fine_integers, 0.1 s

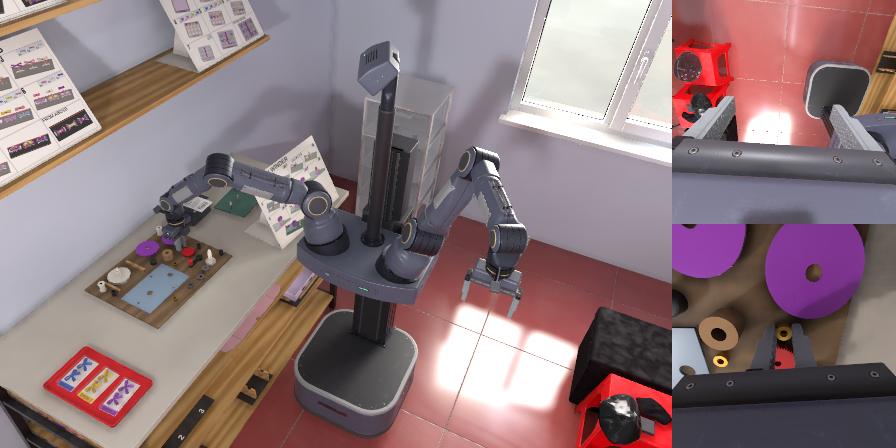R 245 -678 23, 0 0 -100, -100 -7 0, 17. L 342 463 407, 0 0 -100, 0 -100 0, 110. Base. Camera 1375 497 1441, -70 -32 -64, -45 89 4
24475,-67767,2260,22960,-21436,79,1741,34216,46320,40716,-31414,0,34,11000,0,0,0

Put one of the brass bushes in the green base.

24515,-67728,2277,22963,-21436,90,866,34225,46325,40714,-31413,0,41,11000,12,-5,1
